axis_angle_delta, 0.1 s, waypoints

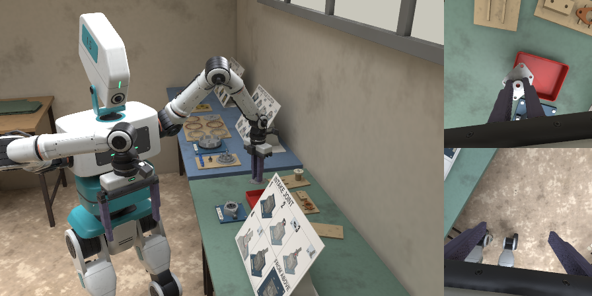R 497 -155 1108, 0 0 -100, 0 -100 0, 128. L 253 536 906, 0 1 -100, 100 -5 0, 21. Base. Camera 1370 -538 1756, -71 56 -42, 63 78 -2

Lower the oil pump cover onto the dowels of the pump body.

right position: 0.0 0.0 0.0; rotation: 1.00 -0.08 0.00 0.1
left position: 0.9 -6.8 0.5; rotation: -0.02 0.00 1.00 38.3; gripper: 0.0
base: 0.0 0.0 0.0
